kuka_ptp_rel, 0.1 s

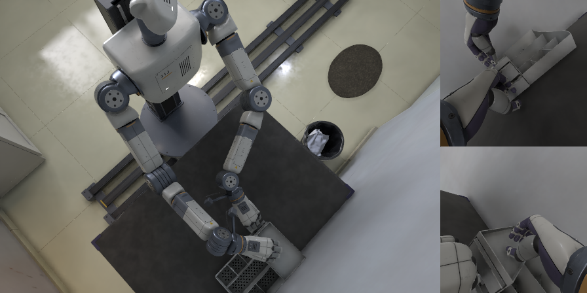R joints 50 12 -9 61 -124 55 138, 786 -162 844, 40 30 -87, 69 53 50, 19, tips 15 30 124, 21 64 126, 4 64 125, -13 65 122, -27 66 110. L joints 63 -7 -85 59 -1 -56 81, 689 -169 751, 46 -9 -88, -87 17 -47, 10, tips 15 -29 125, 15 -65 125, 6 -43 74, -10 -40 66, -21 -39 60. Torso joints 571. Base. Camera 620 -260 2080, -18 17 -97, 69 72 0

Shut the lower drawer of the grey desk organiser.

R: GRIP(24.4)
L: GRIP(13.9)
